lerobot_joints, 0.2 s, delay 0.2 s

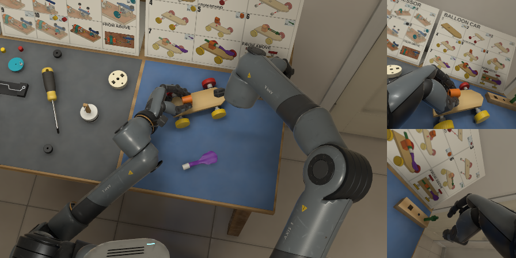R joints 119 41 -125 83 -107 62 -114, 663 -168 126, 7 -51 -86, 99 -6 12, 18, tips 17 23 124, 26 70 125, 6 44 75, -13 40 67. L joints 5 21 -30 118 -4 -52 94, 588 71 53, 42 -70 -58, -86 -50 -1, 13, tips 18 -30 123, 25 -60 125, 6 -60 124, -14 -43 56. Torso joints 589. Camera 51 -93 1289, 35 9 -93, 25 -97 0
{"right_j1.pos": 118.8, "right_j2.pos": 41.4, "right_j3.pos": -124.8, "right_j4.pos": 83.1, "right_j5.pos": -106.6, "right_j6.pos": 62.1, "right_j7.pos": -113.7, "right_grip.pos": 18, "right_thumb_x.pos": 16.9, "right_thumb_y.pos": 22.6, "right_thumb_z.pos": 123.9, "right_index_x.pos": 25.6, "right_index_y.pos": 69.8, "right_index_z.pos": 124.8, "right_middle_x.pos": 5.6, "right_middle_y.pos": 43.7, "right_middle_z.pos": 74.5, "right_ring_x.pos": -13.1, "right_ring_y.pos": 40.3, "right_ring_z.pos": 66.9, "left_j1.pos": 4.9, "left_j2.pos": 21.4, "left_j3.pos": -29.7, "left_j4.pos": 117.7, "left_j5.pos": -3.5, "left_j6.pos": -51.6, "left_j7.pos": 93.6, "left_grip.pos": 14, "left_thumb_x.pos": 17.8, "left_thumb_y.pos": -30.2, "left_thumb_z.pos": 123.0, "left_index_x.pos": 24.7, "left_index_y.pos": -59.8, "left_index_z.pos": 124.7, "left_middle_x.pos": 5.6, "left_middle_y.pos": -60.3, "left_middle_z.pos": 123.7, "left_ring_x.pos": -13.6, "left_ring_y.pos": -43.0, "left_ring_z.pos": 56.3, "t1.pos": 588.7}

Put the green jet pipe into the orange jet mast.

{"right_j1.pos": 111.0, "right_j2.pos": 21.6, "right_j3.pos": -126.9, "right_j4.pos": 63.7, "right_j5.pos": -111.4, "right_j6.pos": 80.0, "right_j7.pos": -110.6, "right_grip.pos": 19, "right_thumb_x.pos": 16.9, "right_thumb_y.pos": 22.5, "right_thumb_z.pos": 123.9, "right_index_x.pos": 25.4, "right_index_y.pos": 70.0, "right_index_z.pos": 124.8, "right_middle_x.pos": 5.6, "right_middle_y.pos": 43.7, "right_middle_z.pos": 74.0, "right_ring_x.pos": -13.3, "right_ring_y.pos": 40.3, "right_ring_z.pos": 66.4, "left_j1.pos": 5.0, "left_j2.pos": 21.4, "left_j3.pos": -29.7, "left_j4.pos": 117.6, "left_j5.pos": -3.4, "left_j6.pos": -51.8, "left_j7.pos": 93.6, "left_grip.pos": 0, "left_thumb_x.pos": 21.7, "left_thumb_y.pos": -61.2, "left_thumb_z.pos": 109.9, "left_index_x.pos": 23.6, "left_index_y.pos": -43.1, "left_index_z.pos": 117.9, "left_middle_x.pos": 5.6, "left_middle_y.pos": -46.3, "left_middle_z.pos": 117.4, "left_ring_x.pos": -13.5, "left_ring_y.pos": -43.1, "left_ring_z.pos": 56.3, "t1.pos": 587.7}
